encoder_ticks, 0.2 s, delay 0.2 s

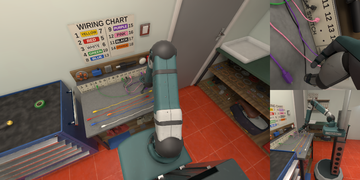R joints 14 46 117 -31 -40, 595 -148 62, 17 -44 -88, 96 28 5, 8, tips 15 31 124, 15 64 126, 6 44 74. Torso joints 705. Base. Camera 10 150 828, 57 -19 -80, -32 -95 0
2212,2572,3384,1695,1595,8,15,31,124,15,64,126,6,44,74,705,0,0,2048

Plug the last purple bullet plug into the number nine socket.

2207,2591,3411,1650,1523,7,14,31,124,15,64,126,6,43,74,705,0,0,2048
